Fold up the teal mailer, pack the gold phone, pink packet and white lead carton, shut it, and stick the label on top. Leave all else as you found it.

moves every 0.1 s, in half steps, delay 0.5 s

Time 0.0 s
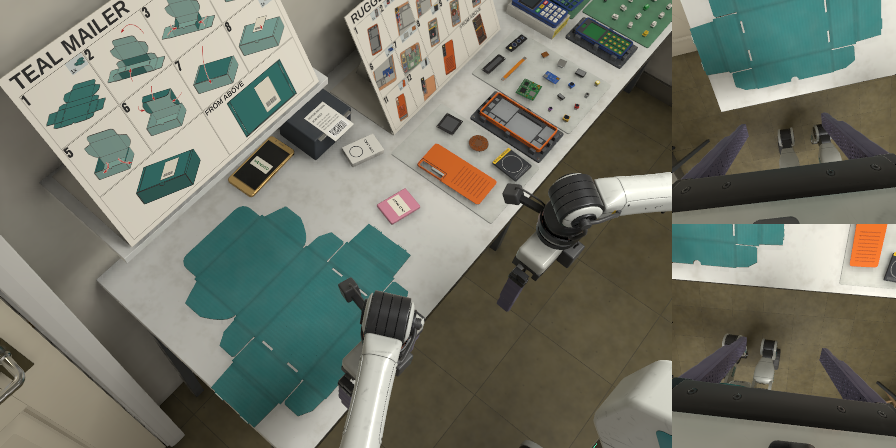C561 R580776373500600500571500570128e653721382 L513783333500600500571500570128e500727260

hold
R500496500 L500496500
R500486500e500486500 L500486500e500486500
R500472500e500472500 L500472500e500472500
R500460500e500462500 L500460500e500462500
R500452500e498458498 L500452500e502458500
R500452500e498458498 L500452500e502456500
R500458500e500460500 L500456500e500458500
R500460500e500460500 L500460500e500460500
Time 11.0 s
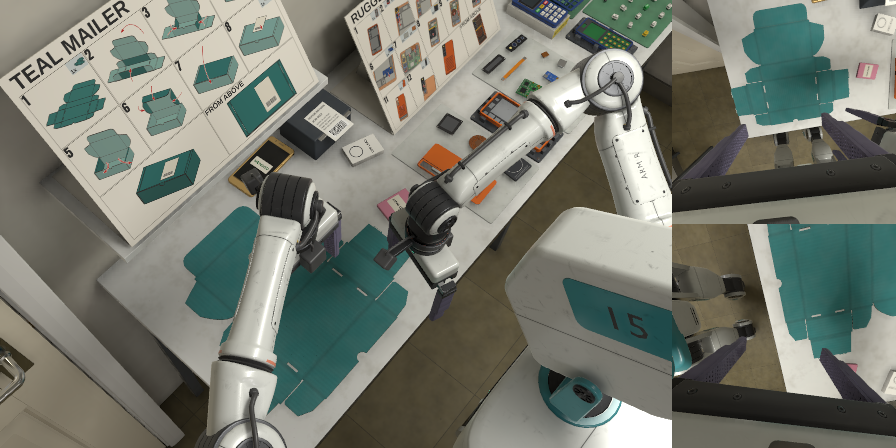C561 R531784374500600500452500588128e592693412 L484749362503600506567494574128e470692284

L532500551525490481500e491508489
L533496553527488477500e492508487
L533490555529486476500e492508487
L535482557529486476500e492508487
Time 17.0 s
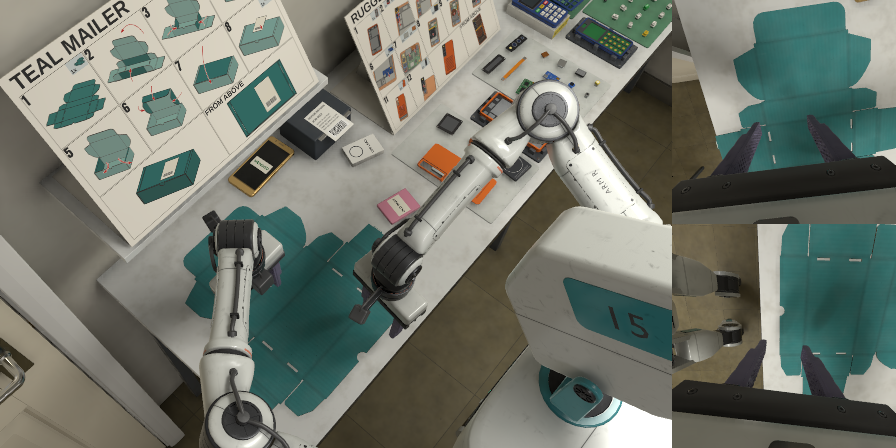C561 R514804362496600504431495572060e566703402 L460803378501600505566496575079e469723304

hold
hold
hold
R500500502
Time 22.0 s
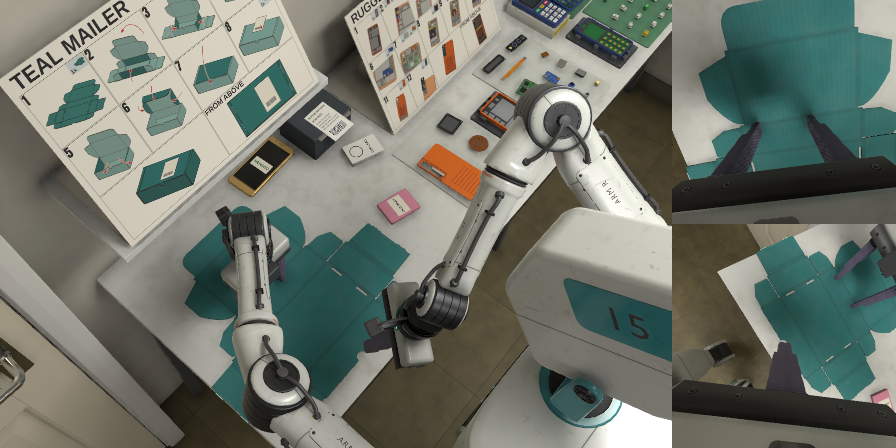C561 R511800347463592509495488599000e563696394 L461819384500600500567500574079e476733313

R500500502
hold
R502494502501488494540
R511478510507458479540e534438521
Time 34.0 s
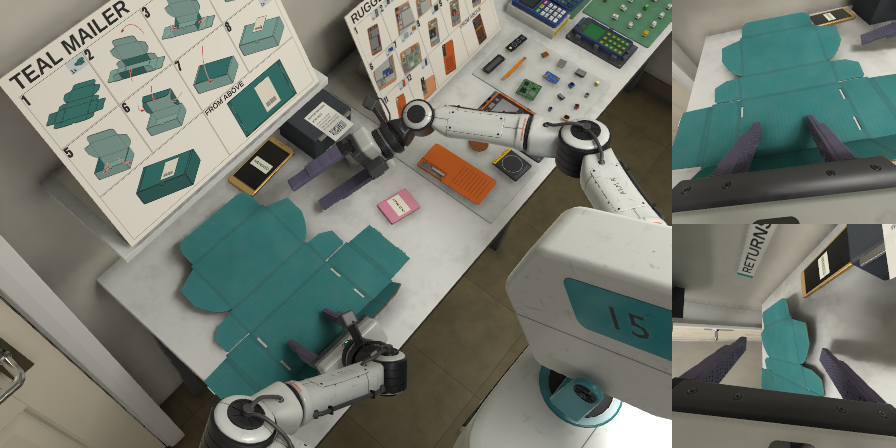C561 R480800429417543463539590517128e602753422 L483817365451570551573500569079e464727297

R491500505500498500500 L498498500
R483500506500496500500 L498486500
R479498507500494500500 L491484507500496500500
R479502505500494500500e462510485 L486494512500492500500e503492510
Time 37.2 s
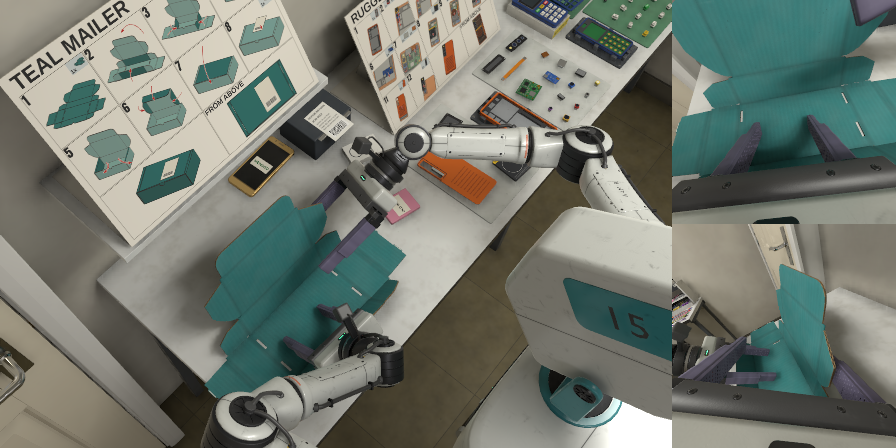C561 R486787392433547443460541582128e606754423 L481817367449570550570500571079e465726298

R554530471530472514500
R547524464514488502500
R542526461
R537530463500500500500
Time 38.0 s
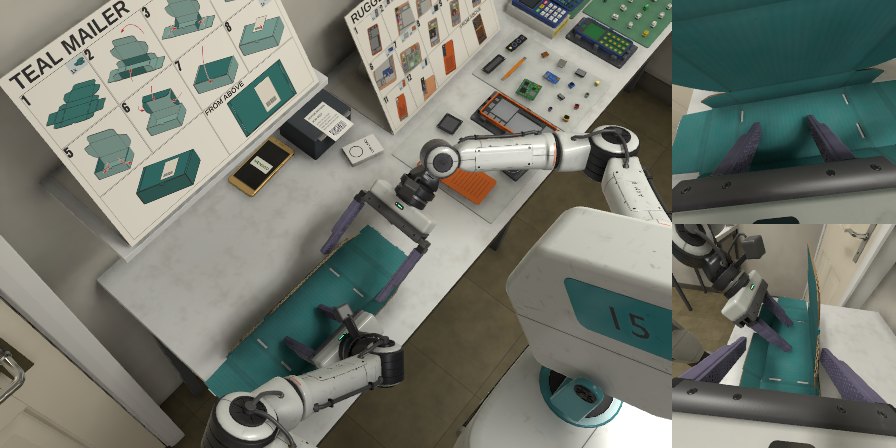C561 R506796380442557442428498570128e619754423 L481817367449571550570500571079e465726298

R488532515495500493500
R479522519486500484500 L498508500498498498500
R475522523483500480500 L498510500487498488500
R475528523482500481500 L496512499475500476500
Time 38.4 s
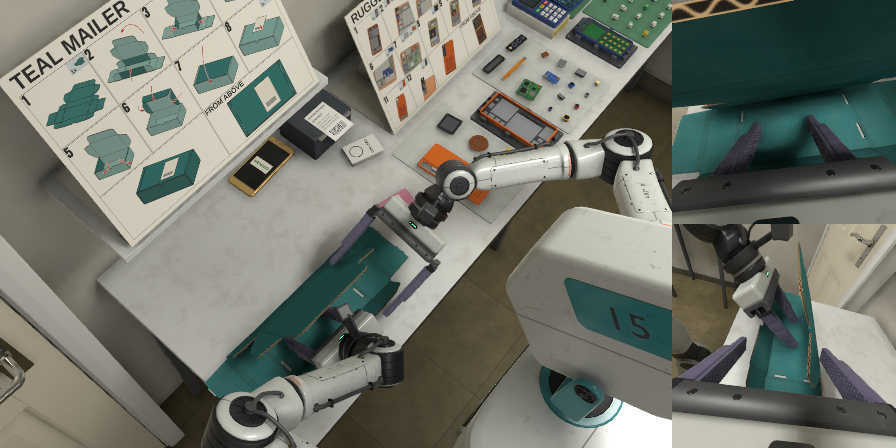C561 R506802380435556448430481568128e624756422 L481817367449571550570500571079e465726298

R479524519489500488500 L496514499466500467500
R481518518497502494500 L496514499463500463500e501468492
R488512513 L498512500475500474500e504480501
hold
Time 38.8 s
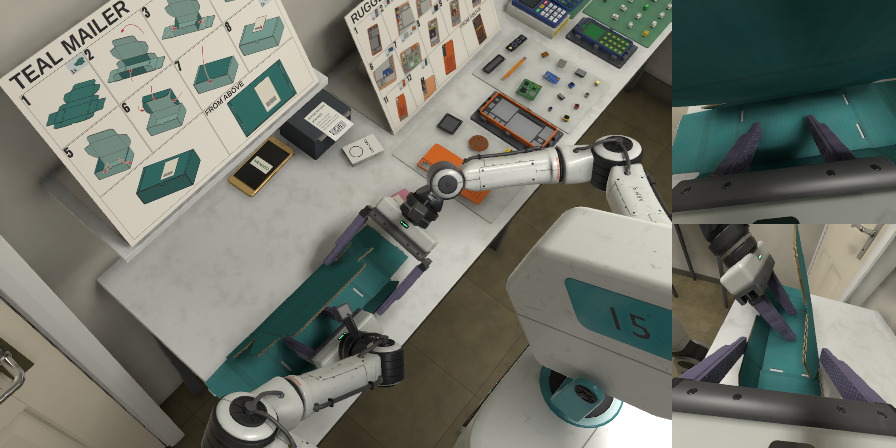C561 R502808384441557443428494569128e618760421 L481817367453576545570500572079e465725297

L500508500498500498500
R500502500
R500502500498500498500
hold
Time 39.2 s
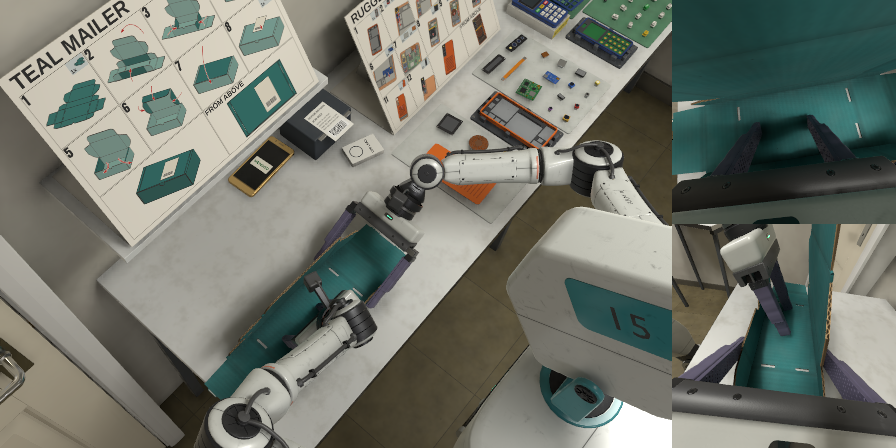C561 R499810387442557441428499570128e612762420 L481818368470591529570500571079e464718294

hold
R498506500500498498500
R496510499500496498500
R496516499
R498522500
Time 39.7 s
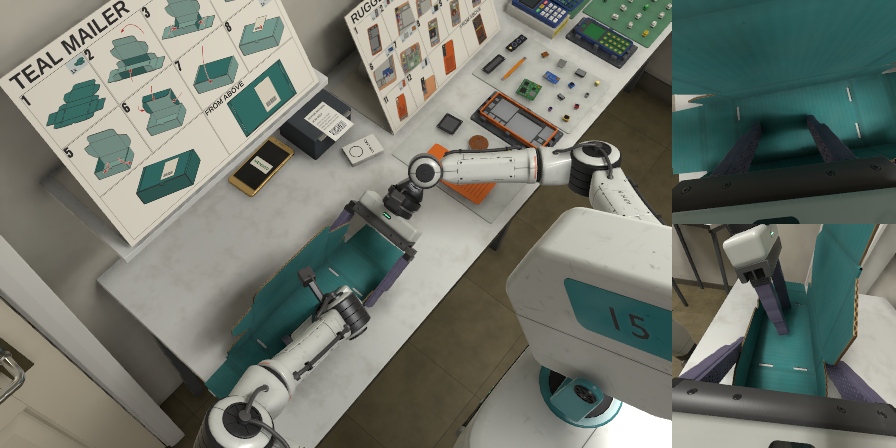C561 R499811387442557441428499570128e612762420 L481818368471592528570500571079e464718294

R500526500 L500508500500500500500
R500526498
R500524498
R500518498498498498493 L498500500
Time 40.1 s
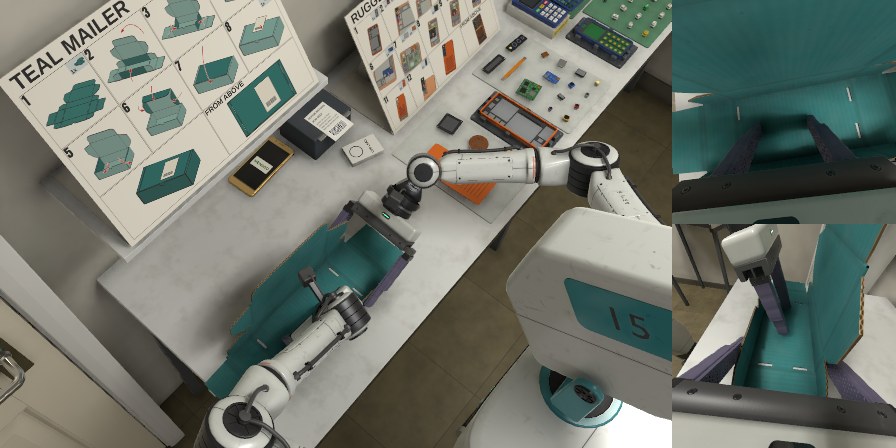C561 R498812387443557441427499569128e611762420 L481818368471592528570500572079e464718295

R500512498 L492464501504500503500
L485420506507498507500
R500504498500500498504 L474398511507498509500e503442474
R500504498500500500505 L463402519507498509500e505446474
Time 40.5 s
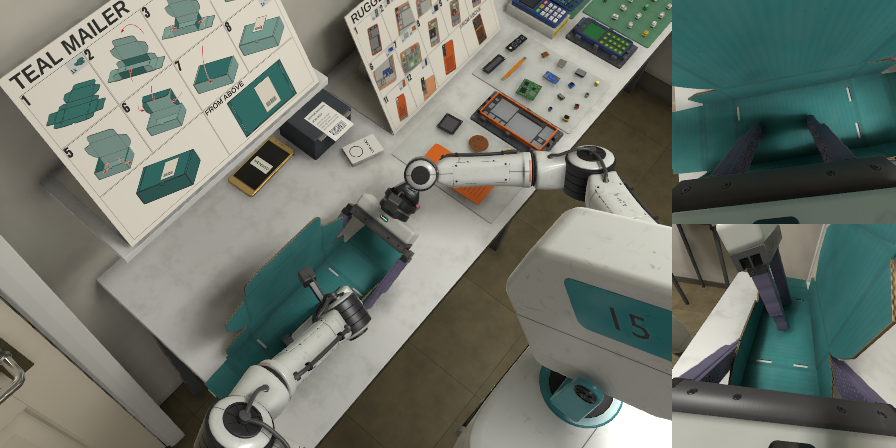C561 R498816387443557441427498568128e610764419 L481818368471591528570500572079e464718295

Re502494502 L452414530507498507500e503460476
L440430540507498507500e504474486
L430462555509500509500e503496504
L432490555509500509500e502510514
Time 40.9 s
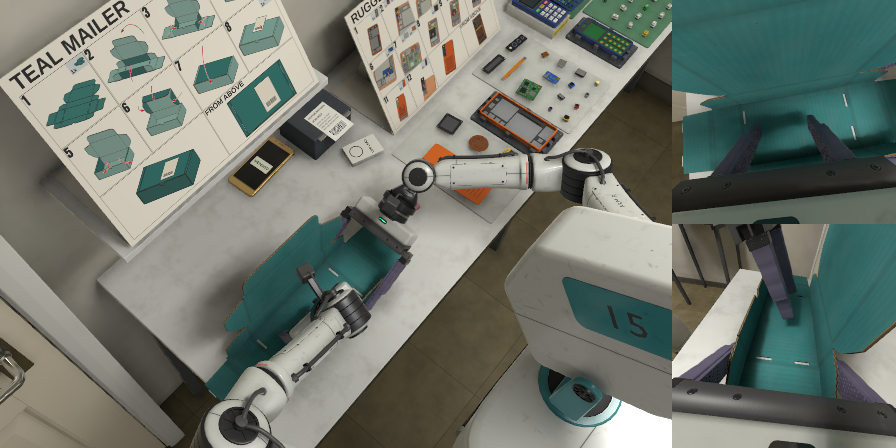C561 R498817387444557440427500568125e609765418 L479807368468589531569500572079e464711290

L469488504
L513474445502502502540
R504504499 L524480408498522502540
L517500399492546501540
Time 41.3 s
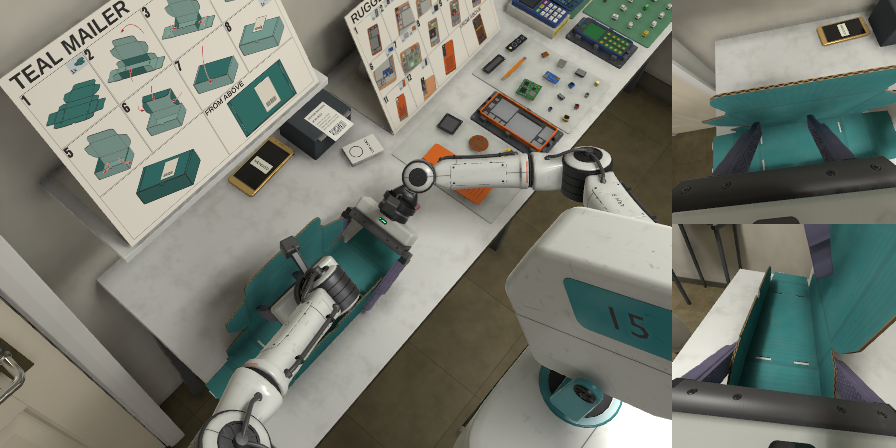C561 R498817387444557440427500568125e609764419 L467789376462586535568500573079e465705288

L514510397490556499540e480510360
L512512397488558496540e493516358
L499514399488558496532e500542361
L482520405490558499500e508562366
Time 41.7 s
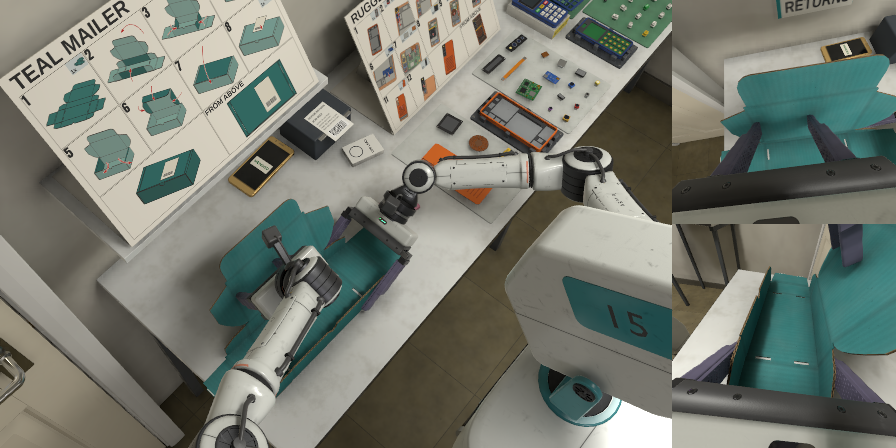C561 R498817387444557440427500568125e609764419 L464785370462584540573501568079e463703278

L462526418490556499500
L447530432490554499500e514554429
L448550453488556498500
L458574470488558500500
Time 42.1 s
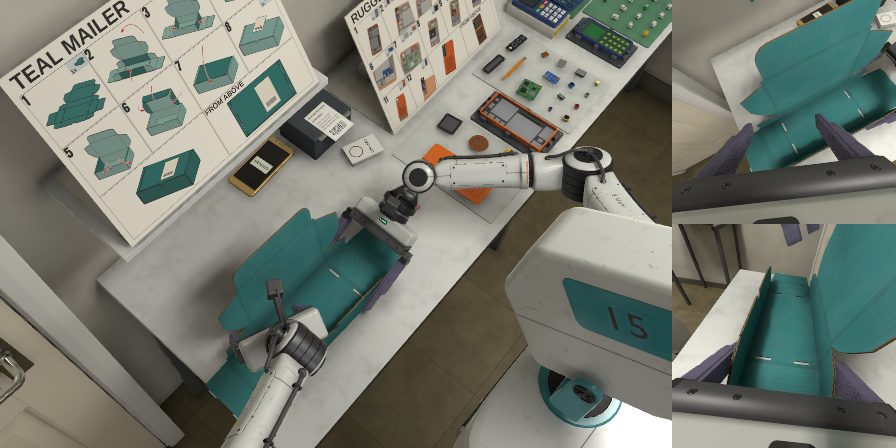C561 R498817387444557440427500568125e609764419 L466787351479587545593504536127e460708247

L473590492490558501500
L485594508490556501500
L494566511494538501500
L499526506
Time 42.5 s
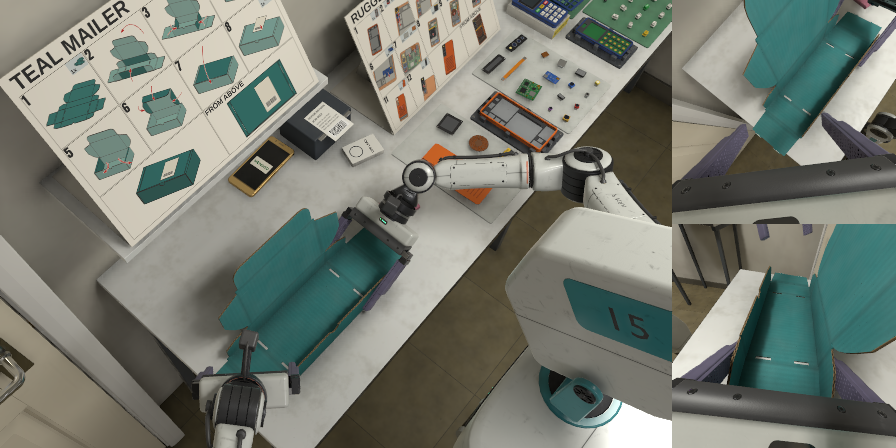C561 R498817387444557440427500568125e609764419 L456795333502590543599502490128e462720231

L498502502500502502500
hold
hold
L514504514
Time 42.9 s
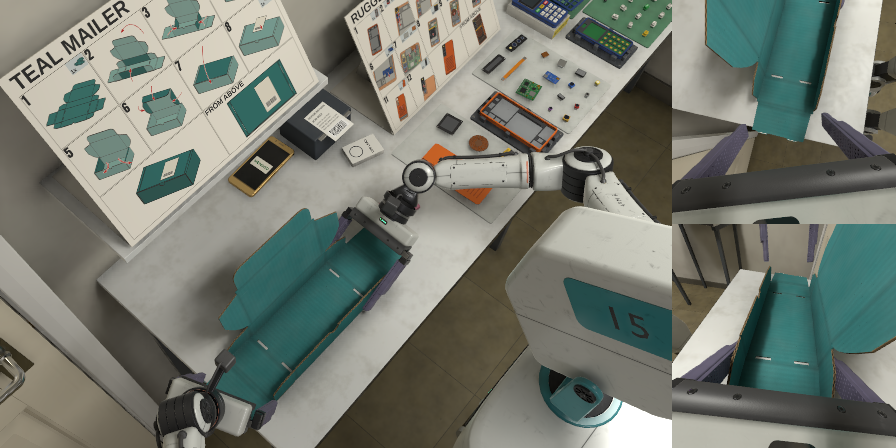C561 R498817387444557440427500568125e609764419 L452812333517593533590500456128e458725242

L529508528
L536512535e494496533
L532512533e496492532
L510506532
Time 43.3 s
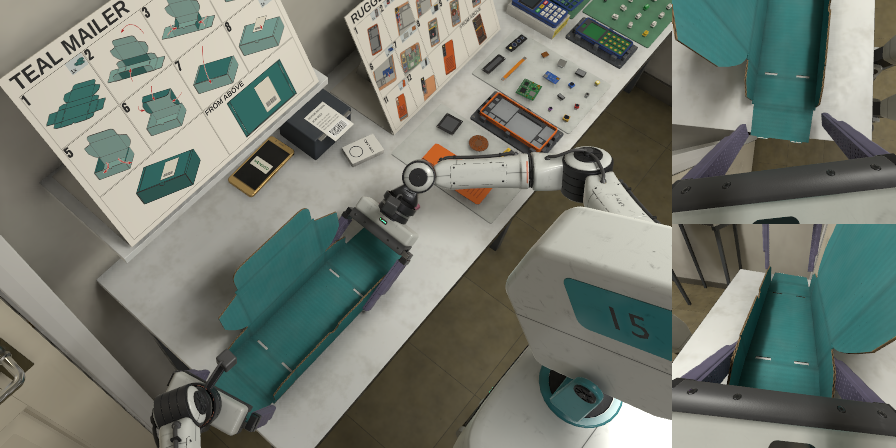C561 R498817387444557440427500568125e609764419 L452813333517593533588500453128e458725243

L488502529500504500500
L493500519500528500500
L509504509502550500472
L512504502502538500500
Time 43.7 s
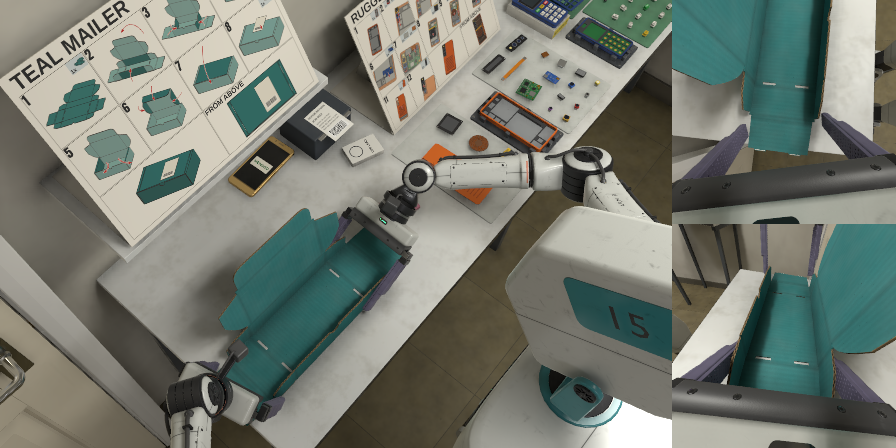C561 R498817387444557440427500568125e609764419 L458815340517593533588500453128e457724249

L508502499500514500460
L502498498500502500460
L500496498500500500490
L498496500500498500490
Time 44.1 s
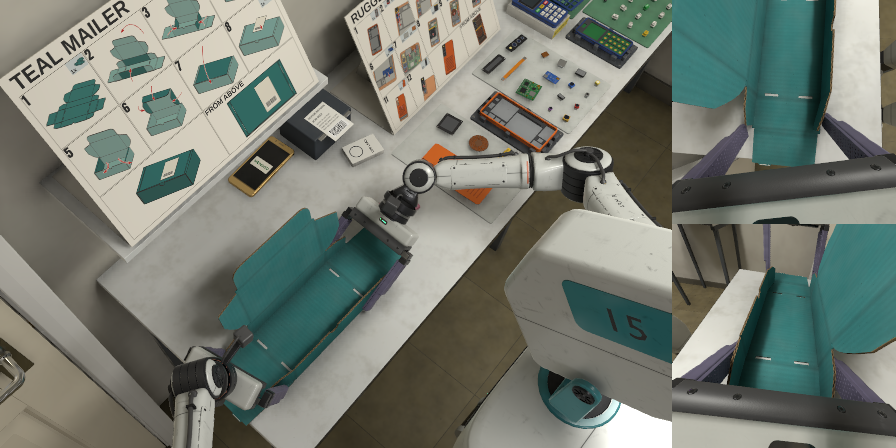C561 R498817387444557440427500568125e610765419 L458815344523593529577500437128e456727255

L500496502500500500490
L500496500500500500490
L500498500500500500490
L500500500500500500490
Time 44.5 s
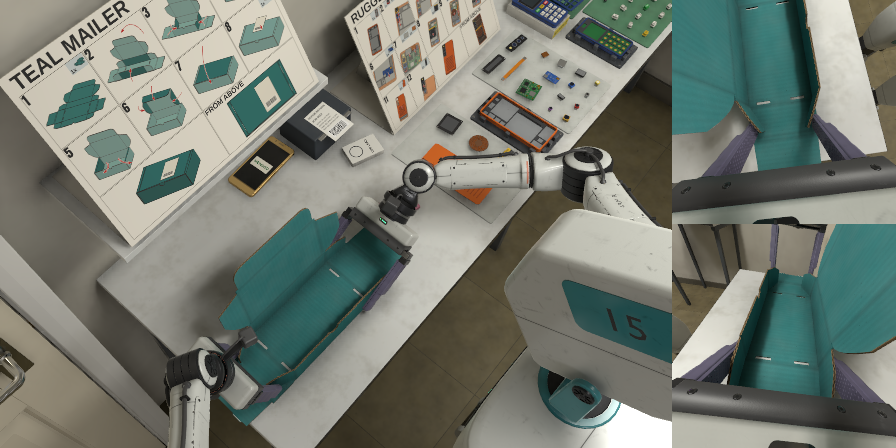C561 R498817387444557440427500568125e610765419 L459815344525593527573500432087e456727256

L500502500500500500490
L502502502500500500490
L502500502500500500490
L500500500500500500490
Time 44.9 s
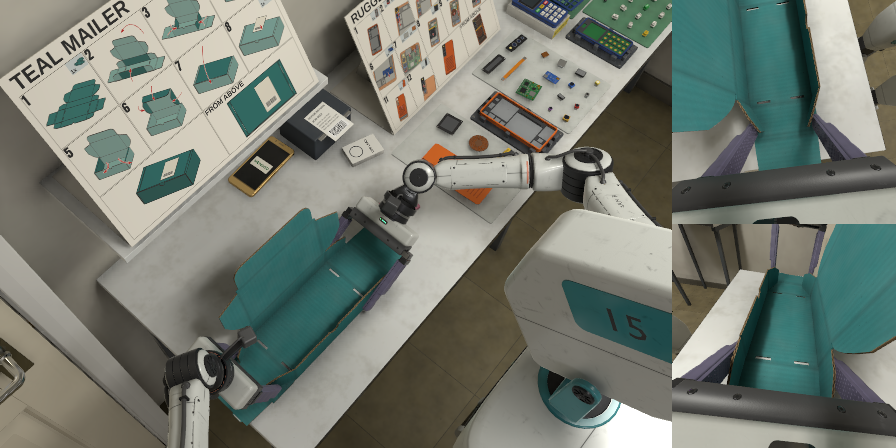C561 R498817387444556440427500568125e610765419 L459815344525593527573500432077e456727256

L500500500500500500490
L500500500500500498490
L500500502500500498490
L500502500500500500490
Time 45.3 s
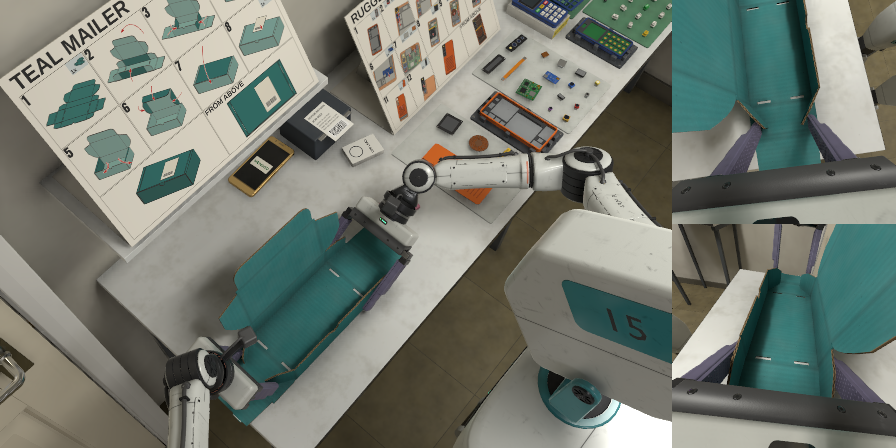C561 R498817387444557440427500568125e609765419 L459815344525593527573501432068e456727256

L500500502500500500490
L500500502500500500490
L500500500500500500489
hold
